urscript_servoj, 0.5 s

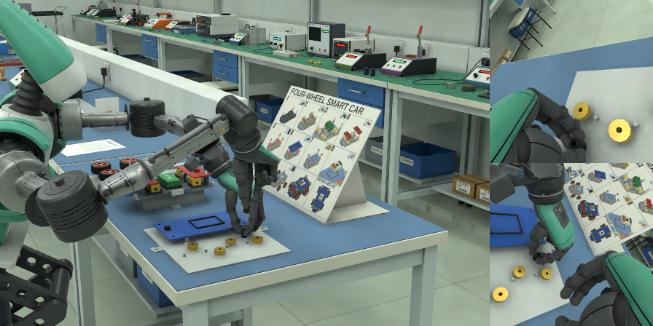R joints 103 67 -62 89 110 -83 -35, 571 -297 137, 0 0 -100, 50 87 0, 19, tips 15 30 124, 24 64 125, 7 64 125, -10 40 66, -21 40 59. L joints 108 5 -89 81 62 -67 51, 584 -160 19, 0 0 -100, -86 50 0, 5, tips 15 -36 125, 24 -57 126, 6 -56 125, -10 -40 65, -21 -39 59. Torso joints 113. Base. Camera 335 -1601 583, 17 95 -27, 98 -18 -1
servoj([1.7937, 1.1629, -1.0887, 1.5577, 1.9149, -1.4447, -0.6188]) # right
rq_move(205) # right
set_thumb([0.015, 0.030, 0.124]) # right
set_index([0.024, 0.064, 0.125]) # right
set_middle([0.007, 0.064, 0.125]) # right
set_ring([-0.010, 0.040, 0.066]) # right
set_little([-0.021, 0.040, 0.059]) # right
servoj([1.8861, 0.0827, -1.5474, 1.4069, 1.0745, -1.1606, 0.8949]) # left
rq_move(241) # left
set_thumb([0.015, -0.036, 0.125]) # left
set_index([0.024, -0.057, 0.126]) # left
set_middle([0.006, -0.056, 0.125]) # left
set_ring([-0.010, -0.040, 0.065]) # left
set_little([-0.021, -0.039, 0.059]) # left
set_torso([0.113])
set_base([0.000, 0.000, 0.0000])

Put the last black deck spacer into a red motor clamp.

servoj([1.7950, 1.1630, -1.0880, 1.5586, 1.9148, -1.4455, -0.6177]) # right
set_ring([-0.010, 0.040, 0.065]) # right
set_little([-0.021, 0.040, 0.060]) # right
servoj([1.9399, 0.0953, -1.5258, 1.4176, 1.1294, -1.1912, 0.8780]) # left
rq_move(255) # left
set_thumb([0.016, -0.046, 0.122]) # left
set_index([0.022, -0.050, 0.124]) # left
set_middle([0.006, -0.052, 0.123]) # left
set_ring([-0.010, -0.040, 0.059]) # left
set_little([-0.020, -0.039, 0.055]) # left
set_base([0.000, 0.000, -0.0003])
